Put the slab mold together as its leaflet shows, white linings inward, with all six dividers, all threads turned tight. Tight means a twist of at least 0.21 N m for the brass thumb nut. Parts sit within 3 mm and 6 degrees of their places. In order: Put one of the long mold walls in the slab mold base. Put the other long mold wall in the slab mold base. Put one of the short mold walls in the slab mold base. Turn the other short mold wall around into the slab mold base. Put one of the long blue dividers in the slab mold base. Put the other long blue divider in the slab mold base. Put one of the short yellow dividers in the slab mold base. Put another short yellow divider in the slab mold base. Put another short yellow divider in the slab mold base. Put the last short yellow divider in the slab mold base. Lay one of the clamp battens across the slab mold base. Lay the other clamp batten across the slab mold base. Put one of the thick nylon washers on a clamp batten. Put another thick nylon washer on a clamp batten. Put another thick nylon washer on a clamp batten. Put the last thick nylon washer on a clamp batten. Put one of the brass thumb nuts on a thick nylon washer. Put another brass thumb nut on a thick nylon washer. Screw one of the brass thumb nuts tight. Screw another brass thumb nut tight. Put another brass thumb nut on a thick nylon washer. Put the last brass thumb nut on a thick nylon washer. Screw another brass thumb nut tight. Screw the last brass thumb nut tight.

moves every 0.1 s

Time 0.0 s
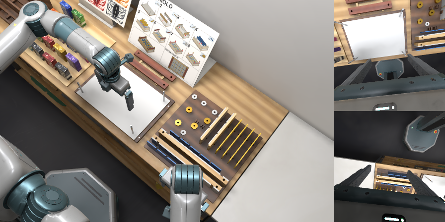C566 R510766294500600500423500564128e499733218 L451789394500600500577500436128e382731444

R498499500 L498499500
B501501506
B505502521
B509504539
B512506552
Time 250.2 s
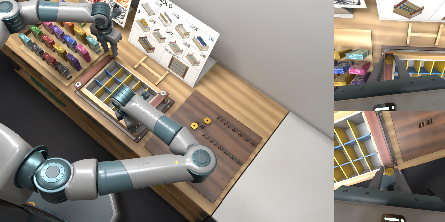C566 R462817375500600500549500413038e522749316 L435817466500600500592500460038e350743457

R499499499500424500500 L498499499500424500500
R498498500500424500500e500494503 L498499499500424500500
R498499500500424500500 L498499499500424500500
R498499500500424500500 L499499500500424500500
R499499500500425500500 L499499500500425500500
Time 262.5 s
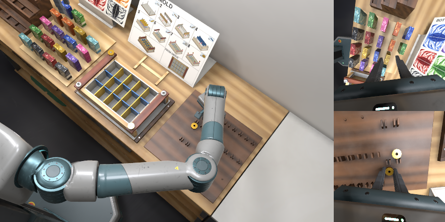C566 R544840390500600500442500582027e523752309 L383790510500600500524500597044e311730464

R498488500e500494503
R497475500500499500500e501489501
R492457502500497500500e502482499
R483447503500494500500e502481498
R466449508500489500500e502481503
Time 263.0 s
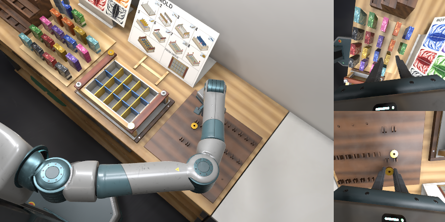C566 R542828391500600501439500579027e524747308 L383790509500600500524500597044e311730464

R450460512500483500500
R437473515499478500500
R431480516499476501500
R428484517499475501500
R427486517500475501500
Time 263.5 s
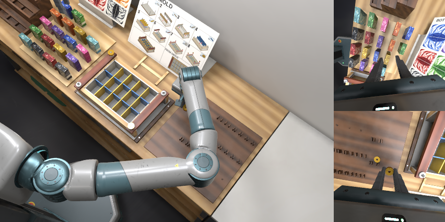C566 R517817397500600500418500558027e524743311 L383790510500600500524500597044e311730464

R427487517500474501500
R427487516500474501500
R428486517500474501500e493497538
R427486517500475500500e491496542
R428486517500475500500e489495545
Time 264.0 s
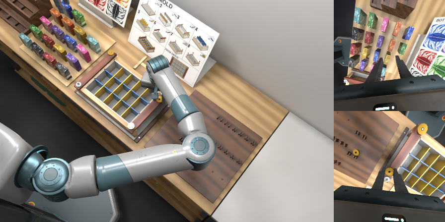C566 R488812404500600500403500525027e522742324 L383790510500600500524500597044e311730464

R427486516500475500500e486496549
R428487517500475501500e483495552
R428487517500475501500
R428487517500475501500
R428486516500474500500
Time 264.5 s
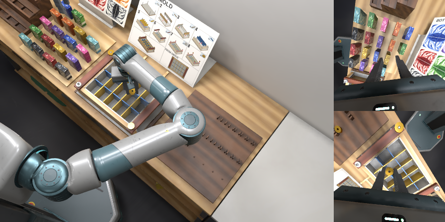C566 R459807412500600500400500490027e515739344 L383790510500600500524500597044e311730464

R428486516500474500500
R428486516500474500500
R428486517500475501500
R428487516500475501500
R429487516500475501500
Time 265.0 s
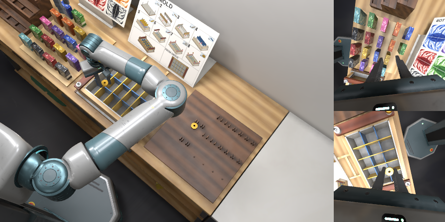C566 R431802419500600500410500456027e501737367 L383790510500600500524500597044e311730464

R429487516500475500500e453491551
R431492516501476500500
R434499515501477500500
R446513511501481501500
R461525508500486501500
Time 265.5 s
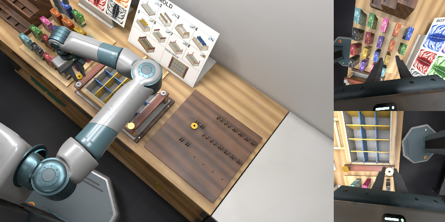C566 R405802425500600500428500430027e482736386 L383790510500600499524500597044e310729464

R477530504500492501500
R489528501
R496519500501498500500
hold
hold
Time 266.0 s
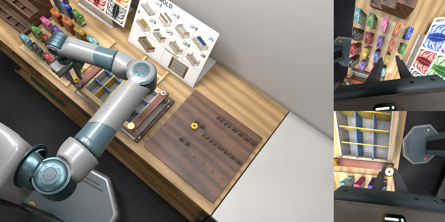C566 R401811426500600500432500426027e477742389 L383790510500600500524500597044e311729464

R500500498
hold
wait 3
R502499498
R502499497
hold
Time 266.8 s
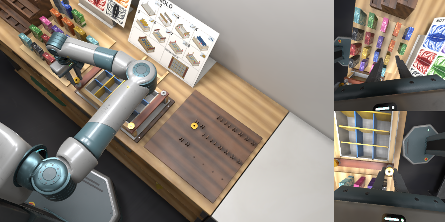C566 R401811426500600500433500426027e477742389 L383790510501600500524500597044e310729464

hold
hold
hold
R501501499
R501503499
R501505499
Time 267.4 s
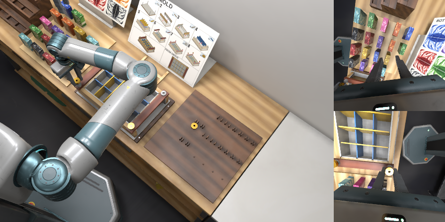C566 R401812426500600500433500426027e477743389 L383790510500600500524500597044e310729464

R500506499
R500506499
R500506498
R500506498
R501506498
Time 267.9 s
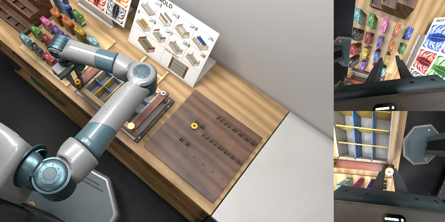C566 R401815426500600500433500426027e477744389 L383790510501600500524500597044e310729464

R501504499
hold
R501499498
R501499499
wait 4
R501499499500500500517
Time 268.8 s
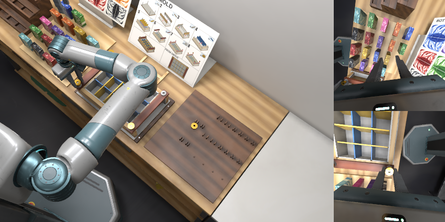C566 R401816426500600500433500426027e477745389 L383790510501600500524500597044e311729464

hold
hold
hold
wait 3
R500497498 L501499497500499500500
R501489498 L502500491500494500500
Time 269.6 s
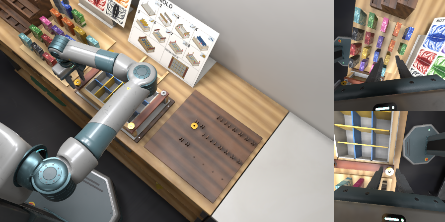C566 R401815426500600500433500426044e477745389 L383790510501600499524500597044e310729464

R505480497500502500500 L504501482500486500497
R522478492500508500500 L506503468500475500500
R541483486500514500489 L509505457500465500500
R558492479500519500500 L511506448500459500500
R566499477500522500500 L513507444499456500500
